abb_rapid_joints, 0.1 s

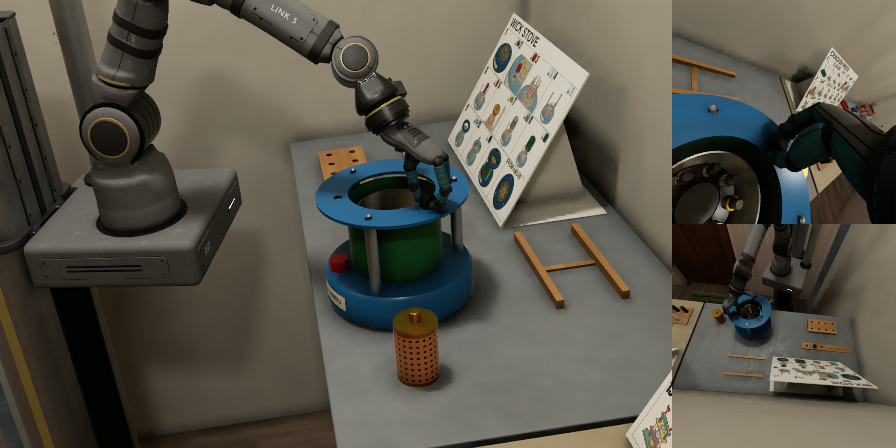R joints 0 17 -9 107 -31 26 52, 537 -96 192, 0 1 -100, 82 -57 -1, 17, tips 13 24 104, 21 52 106, 5 54 105. Torso joints 566. Base. Camera 616 -1187 734, -17 87 -46, 98 14 -10
MoveAbsJ [-0.4,17.4,-8.6,106.8,-31.1,26.2,52.1], vmax, fine, tool0;
g_MoveTo 16.8;
Set_thumb [12.5,23.8,104.2];
Set_index [20.7,52.2,106.1];
Set_middle [5.1,54.2,105.4];
Set_torso [565.8];
Set_base [0.0,0.0,0.0];

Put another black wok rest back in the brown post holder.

MoveAbsJ [-0.3,17.1,-8.4,106.6,-30.9,26.6,51.8], vmax, fine, tool0;
g_MoveTo 2.1;
Set_thumb [14.3,37.2,99.9];
Set_index [19.1,43.9,103.7];
Set_middle [5.0,47.4,103.1];
Set_base [-0.2,0.1,0.0];
